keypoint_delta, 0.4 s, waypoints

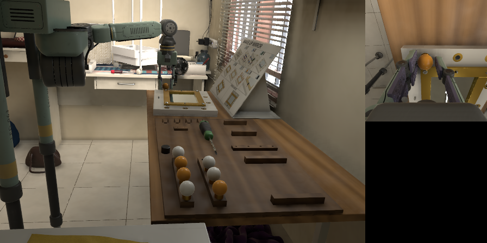R -59 309 1369, 0 100 0, 100 0 7, 35. Base. Camera 366, 2 33 94, 100 -5 0

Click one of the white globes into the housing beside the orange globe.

R500499500495499500504499501 B500500500
